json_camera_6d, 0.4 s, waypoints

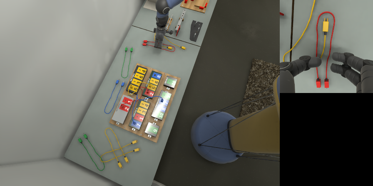R 153 -387 1286, 5 32 95, -27 92 -29, 22, tips 0 -23 158, 15 21 160, -15 21 160. Base. Camera 2005, -5 -32 -95
{"arm": {"position": [0.153, -0.387, 1.286], "rotation": [0.962, 0.239, -0.133, -0.268, 0.917, -0.294], "gripper": 0.022, "thumb": [0.000, -0.023, 0.158], "index": [0.015, 0.021, 0.160], "middle": [-0.015, 0.021, 0.160]}, "base": [0.000, 0.000, 0.000]}

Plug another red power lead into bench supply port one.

{"arm": {"position": [0.035, -0.407, 1.293], "rotation": [0.973, 0.201, -0.114, -0.227, 0.927, -0.299], "gripper": 0.021, "thumb": [0.000, -0.023, 0.159], "index": [0.015, 0.021, 0.160], "middle": [-0.015, 0.021, 0.161]}, "base": [0.000, 0.000, -0.001]}
